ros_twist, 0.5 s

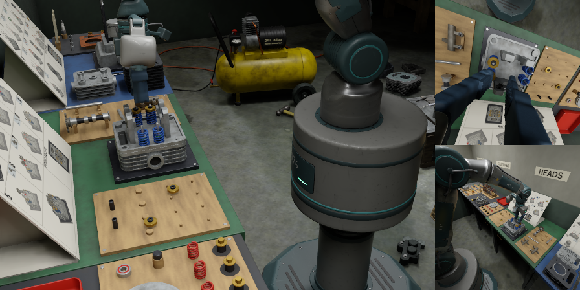R 563 0 142, 3 16 -99, 1 99 16, 29. Base. Camera 668 1071 635, -22 -83 -51, -96 27 -4

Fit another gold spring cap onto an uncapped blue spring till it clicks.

twist: {linear: {x: -0.031, y: 0.221, z: -0.004}, angular: {x: -0.01, y: 0.02, z: 1.08}}
gripper: {position: 0.029}
cmd_vel: {linear: {x: 0.000, y: 0.000}, angular: {z: 0.000}}
